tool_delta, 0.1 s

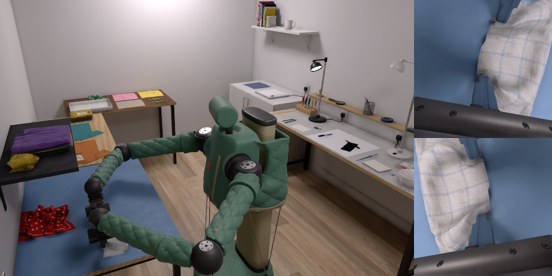R -521 1046 1307, 13 94 -31, -91 -1 -41, 0. L -478 1048 1190, -14 94 31, 91 0 41, 0. Base. Camera 1065, 0 40 92, 100 0 0

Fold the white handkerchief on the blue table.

R500500500500498500500 L501500500500498500500 B500500500
